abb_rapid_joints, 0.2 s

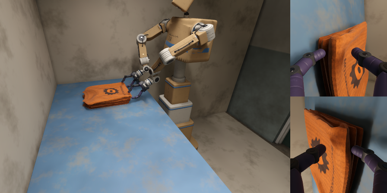R joints 69 -1 -139 77 -22 -69 -22, 487 -112 72, 85 -1 -53, -53 -4 -85, 42, tips 0 -29 146, 0 29 147. L joints 61 -8 -133 64 -37 -74 -18, 485 102 71, 88 13 -45, 47 -11 88, 43, tips 0 30 146, 0 -30 147. Torso joints 632. Base. Camera 794 1188 662, -32 -82 -47, -94 35 4
T_ROB_R: MoveAbsJ [68.7,-0.9,-138.6,77.2,-22.4,-68.8,-22.0], vmax, fine, tool0;
T_ROB_R: g_MoveTo 42.3;
T_ROB_R: Set_thumb [0.0,-29.4,146.0];
T_ROB_R: Set_index [0.0,29.4,147.0];
T_ROB_L: MoveAbsJ [61.3,-8.3,-133.4,64.1,-37.2,-74.1,-17.8], vmax, fine, tool0;
T_ROB_L: g_MoveTo 43.0;
T_ROB_L: Set_thumb [0.0,29.5,145.9];
T_ROB_L: Set_index [0.0,-30.1,147.2];
Set_torso [631.7];
Set_base [0.0,0.0,0.0];

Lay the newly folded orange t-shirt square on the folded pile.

T_ROB_R: MoveAbsJ [68.2,0.5,-135.7,79.7,-24.7,-70.0,-22.1], vmax, fine, tool0;
T_ROB_R: g_MoveTo 42.1;
T_ROB_R: Set_thumb [0.0,-29.8,146.0];
T_ROB_R: Set_index [0.0,29.3,147.0];
T_ROB_L: MoveAbsJ [61.1,-7.1,-131.0,67.0,-39.4,-75.6,-17.7], vmax, fine, tool0;
T_ROB_L: g_MoveTo 42.0;
T_ROB_L: Set_thumb [0.0,29.9,145.9];
T_ROB_L: Set_index [0.0,-29.1,147.0];
